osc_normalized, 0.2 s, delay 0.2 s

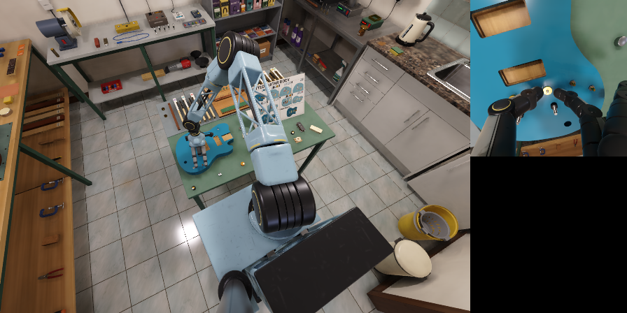R 669 71 69, -7 3 -100, -94 33 7, 18, tips 0 -22 176, 30 124 157, 0 20 178, -30 124 157. Camera -2 172 1118, 43 -23 -87, -48 -88 0

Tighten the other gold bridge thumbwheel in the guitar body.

[0.000, 0.000, 0.000, 0.000, 0.000, 0.000, 0.90, 0.000, 0.006, 0.000, 0.000, 0.000, 0.000, 0.000, -0.012, 0.000, 0.000, 0.000, 0.000]
